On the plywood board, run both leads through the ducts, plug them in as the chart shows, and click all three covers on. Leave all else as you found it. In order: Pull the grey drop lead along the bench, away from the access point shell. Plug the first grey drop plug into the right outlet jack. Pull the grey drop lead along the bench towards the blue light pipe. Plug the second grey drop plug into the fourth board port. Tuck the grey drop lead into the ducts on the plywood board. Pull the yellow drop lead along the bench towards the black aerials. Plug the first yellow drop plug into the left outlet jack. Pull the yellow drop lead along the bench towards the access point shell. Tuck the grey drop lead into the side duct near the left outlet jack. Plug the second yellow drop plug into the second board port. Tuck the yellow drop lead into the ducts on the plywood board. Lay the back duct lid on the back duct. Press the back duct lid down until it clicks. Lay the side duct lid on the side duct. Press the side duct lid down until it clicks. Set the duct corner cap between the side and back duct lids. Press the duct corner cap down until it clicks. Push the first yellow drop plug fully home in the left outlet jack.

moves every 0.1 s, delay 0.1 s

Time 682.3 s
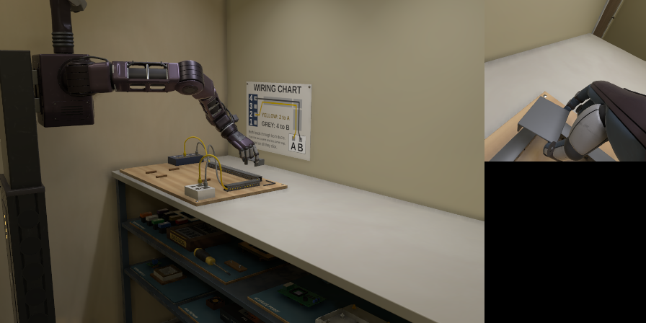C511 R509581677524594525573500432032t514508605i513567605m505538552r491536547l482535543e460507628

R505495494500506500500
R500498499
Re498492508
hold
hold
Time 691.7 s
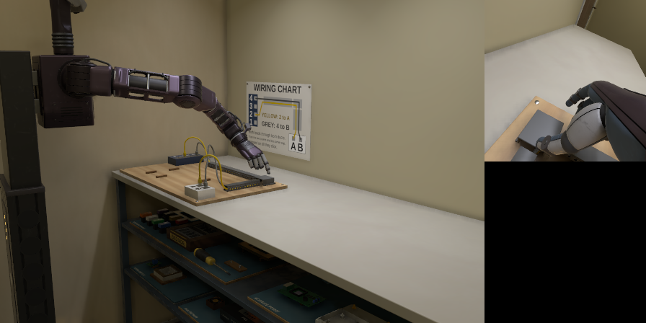C511 R518589672529594521560500420036t533514605i514587603m505537576r491533560l482532552e459518631

Rt495556463i506518486m500572493r495581508l482566513
Rt485535476m501537483r497556487l487556495
Rt491514489m500510492l495527488
Rt496500501i496490508m500489507r500501500l500506495
Rt495485510i492462520m499450515r501474512l502490506
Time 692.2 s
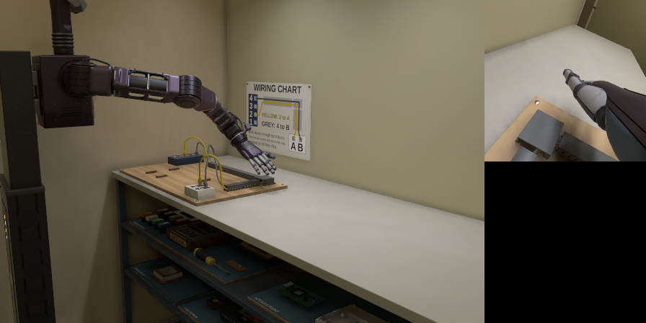C511 R518589672528594521560500420022t552585563i522615588m503623591r485615588l466596578e459518631

Rt487473512i493437518m501420492r504432504l507459510
Rt477463505i497439507m502429464r506423471l513438488
Rt475465496i500463499m500462459r505447457l512448470
Rt482476496i500490498m500489478r502482467l510475465
Rt490489497i500497499m501498492
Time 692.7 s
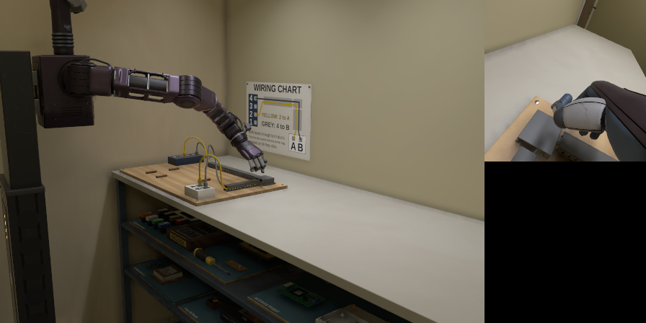C511 R518589672528594521560500420000t533556573i514548607m504541578r490540580l474544579e459518631

Rt495496498r500500495
R499499501498498499500t498499498m500500497
R500500503493494498500t499499499
R501500505489491498500t499499499
R501500506487489498500t499500499
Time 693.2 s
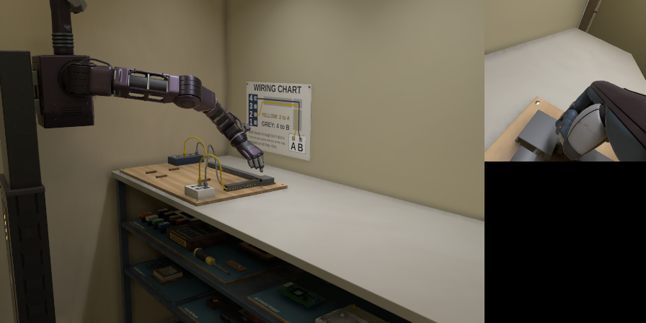C511 R518589673529594518563495423000t520537570i514540605m505537563r491534556l481532551e459518632

R501500506487489497500t499500498
R502500505487489497500
R502500505487489497500
R501500505487489497500
R500503505489490498500
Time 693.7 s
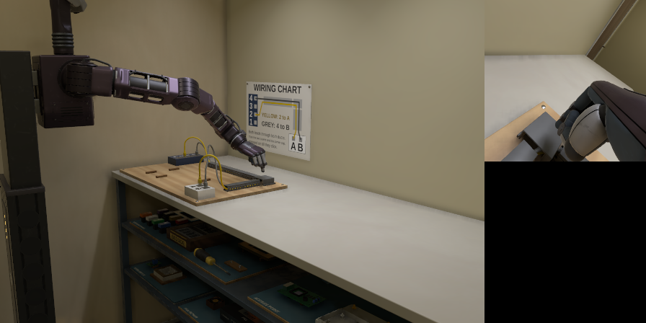C511 R520590675531595501576476440000t518537568i515539604m505537562r491534556l481532551e456520639

R500509504492492499500
R500512503494494499500t499500500e494516504
hold
R499502500
hold
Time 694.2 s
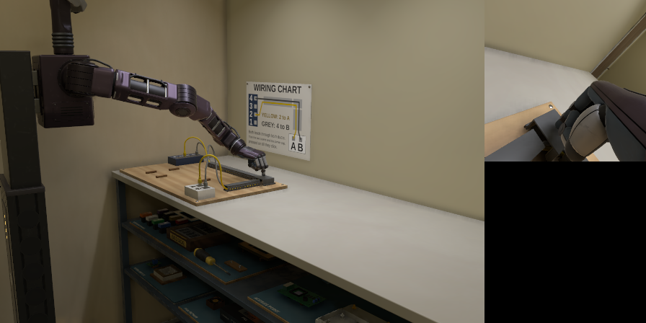C511 R521594676533594492583467454000t518537568i515539604m505537562r491534556l481532551e454525641

hold
R498500500
R498502500
R499504500
R499505501
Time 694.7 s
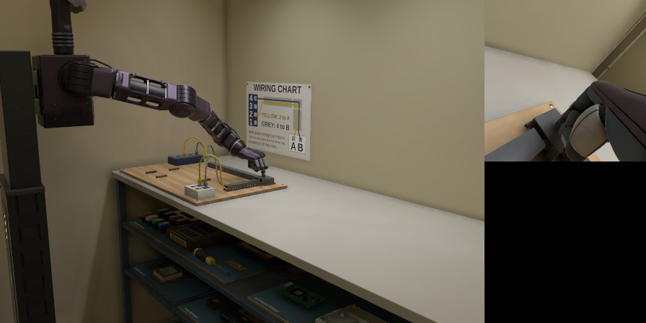C511 R521595676533594492583467454000t517537568i515539604m505537562r491534556l481532551e454526641

R499505501
R499507501e497510500
R499509500e498513499
R499512500i500502501e496511501
R500514500
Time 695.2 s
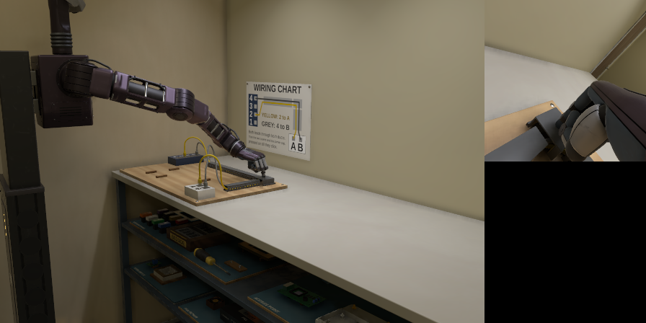C511 R520595676534594492582466454000t517537568i514540605m505537562r491534556l481532551e453529642

R499515500500500501500
R500518500i500501500
R501520499i500499500
R501523499
R502525499
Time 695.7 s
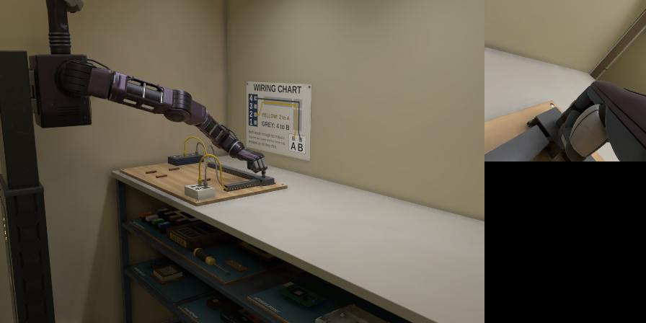C511 R520595677536593492581464454000t517537568i514543605m505537562r491534556l481532551e451530643

R504504501500500501500i500498499
Ri500497499
R505504500i500497499
Ri500498499
hold
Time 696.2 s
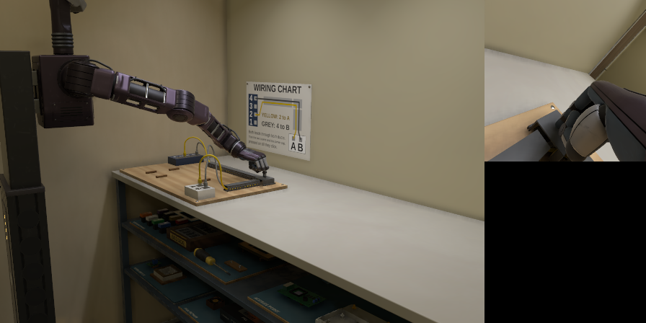C511 R522595677536593492581464454000t517537568i515540604m505537562r491534556l481532551e452530643

Ri500499500
R499494500500498500500i500501500
R498474500500496499500i500499500
R497461501500492497500
R494463501499487495500e515465474
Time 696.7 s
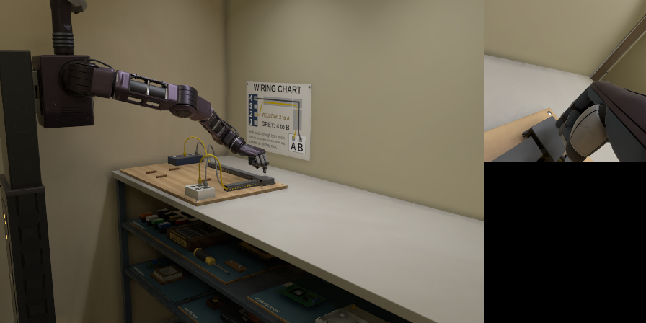C511 R521589677538592493583463457000t517537568i514541605m505537562r491534556l481532551e455526639

R493471501499485493500e511472478
R493475501499484493500
R493477501499483493500i500501500
R494476501499483493500
R494476501499483493500i500501500
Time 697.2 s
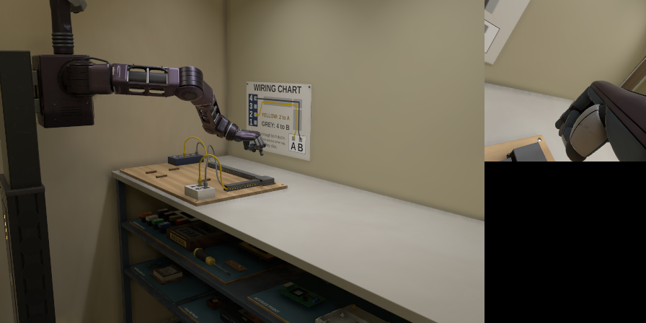C511 R519574678549587504586452483000t517537568i515539604m505537562r491534556l481532551e461511626

R493476501499484494500
R493477501499484494500i500501501
R493476501499483493500e501493470
R494476501499483493500e500498467
R494476501499484493500i499501501e499499469
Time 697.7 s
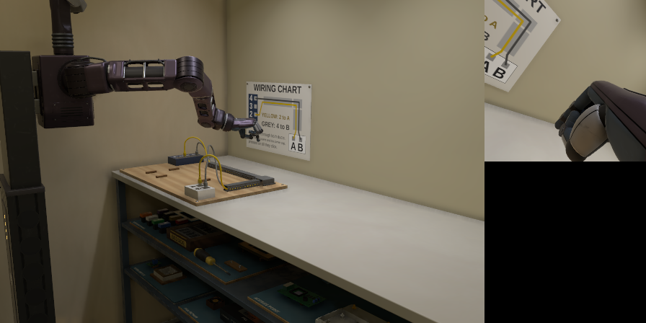C511 R516561679556581519581442510000t517537568i515539604m505537562r491534556l481532551e462504613

R495481501500487494500e499501477
R496491501
hold
hold
R499500501500500500500
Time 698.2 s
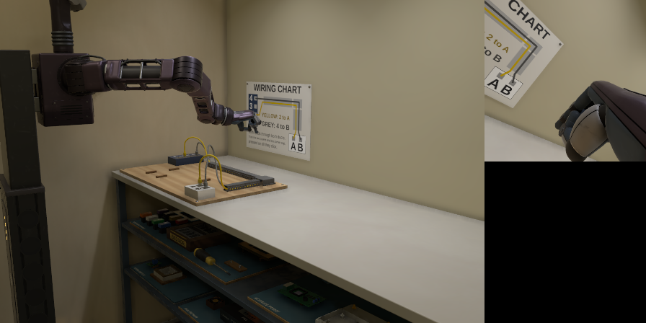C511 R515555679557577527575437521000t517537568i515539604m505537562r491534556l481532551e462504603

R499499500
R499499500
Rt500501506i499509502m500500503r500500501
Rt499493524i498525504m499504518r500499511l501499504
Rt497473536i499538503m498524537r499508532l500501522
Rt496457529i502540499m499544537r498538545l498521538
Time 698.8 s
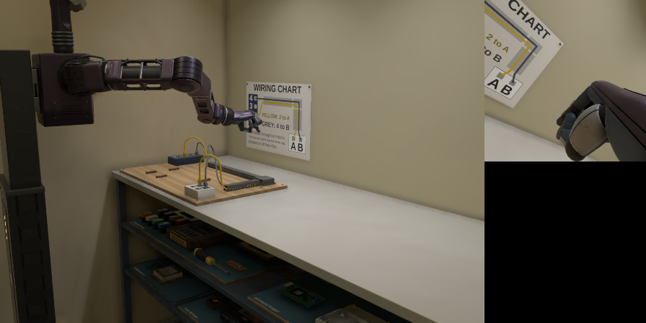C511 R515555679557577527575437521000t517537575i514545606m504536568r492533558l481532551e462504603

Rt497461514i504530497m501544524r498552534l494551532
Rt498474501i503518496m499528508l495553514
Ri502510497m500516500r500525500l498534498
Rr500511499l500514494
Rr500506499
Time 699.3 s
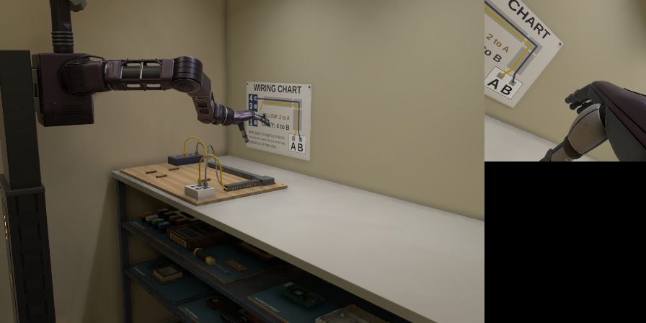C511 R515555679557577527575437521081t513491604i517587605m504584606r489584603l476583589e462504603

Rm500502500
Rl500501500
hold
hold
hold
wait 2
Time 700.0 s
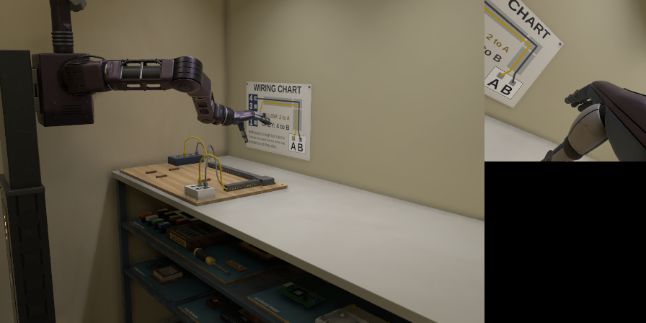C511 R515555679557577527575437521081t513490603i517587605m504590605r489590602l477588586e462504603

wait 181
B499498499
B497492496
B493482490
B489472484
B486462479
B483454475
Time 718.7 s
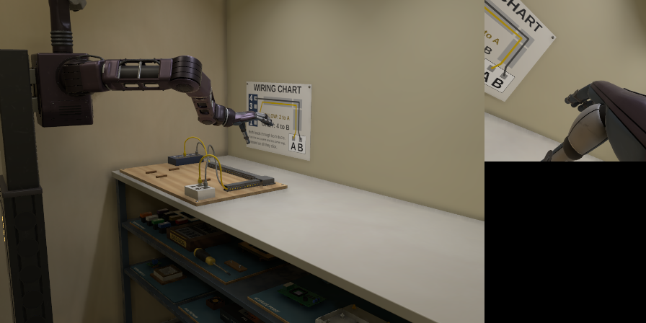C511 R517555668558578525575437519081t513490603i517587605m504590605r489590602l477588586e462504593

B480449471
B478446469
B477444469
B477444469
B479447470
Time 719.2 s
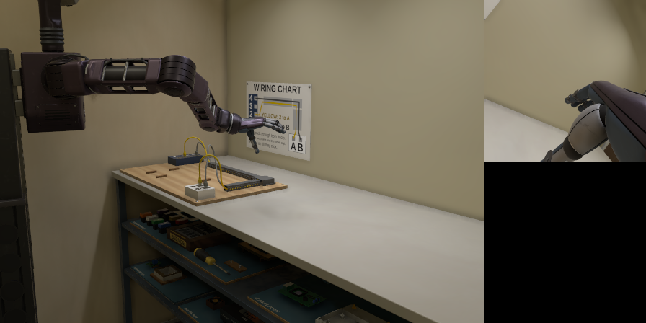C511 R523555619560577519577437511081t513490603i517587605m504590605r489590602l477588586e460504551

B481451472
B483458476
B486465481
B490474486
B495485491
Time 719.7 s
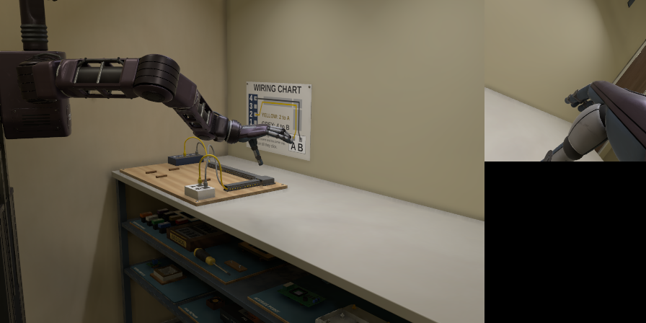C511 R524555575562577513578437503081t513490603i517587605m504590605r489590602l477588586e455504515

hold
hold
hold
hold
hold
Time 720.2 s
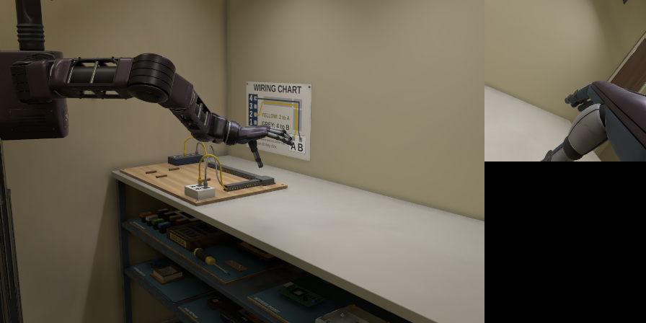C511 R524555570562577512578437503081t513490603i517587605m504590605r489590602l477588586e454504509

hold
hold
hold
hold
hold
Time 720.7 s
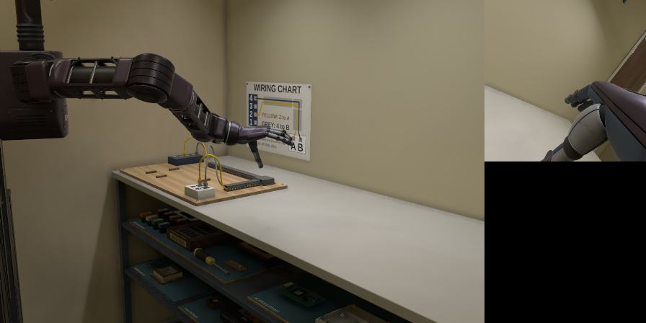C511 R524555569562577512578437502081t513490603i517587605m504590605r489590602l477588586e454504509

Rm500494500r500499500
Ri498503499m500472496r500482501l500494503
Ri497502499m501453478r501455488l503469505
Ri496502499m501456463r502449467l506449489
Ri498501499m499475466r502465455l505453465
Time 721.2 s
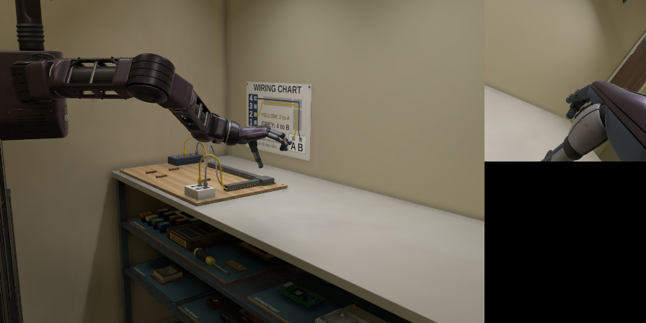C511 R524555569562577512578437502068t513490603i516587605m506552594r490557598l478568592e454504509

Rr502487465l504476460
Ri498501500l501496475
Rm501499495l500501493
Rl500500498
hold
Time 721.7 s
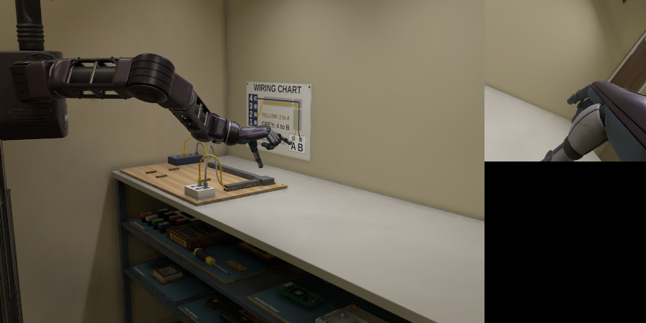C511 R524555569562577512578437502061t513489603i513589604m505536564r492534556l482532552e454504509

R497500504498498500500m500500499
R492504512494494500500l500500499
R484508523488488500500e502505505
R476512534482481499500l500501499e503507508
R467515542476474498500e504506510
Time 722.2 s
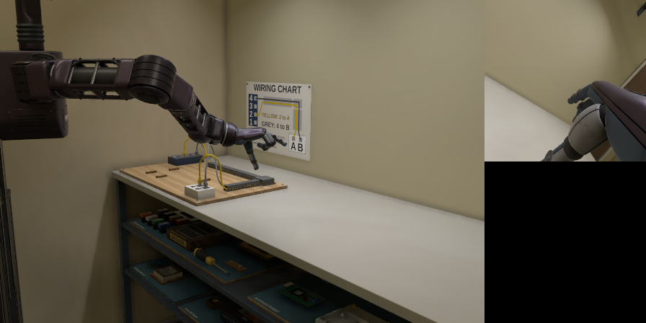C511 R519558575561579510577439520061t513490603i513589604m505536563r492534556l482532550e454504510

R459517549472469495500
R451517553470464492500
R444514555470461488500
R439512553472458484500
R436508550476458481500
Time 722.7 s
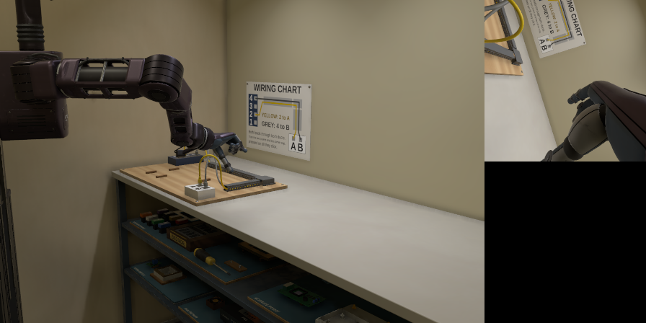C511 R495566602568573509534459585061t513490603i513589604m505536563r492534556l482533550e457504521

R436505545480459478500
R438501539484462477500
R443498533488466478500
R450496526492471481500
R460495519496477484500
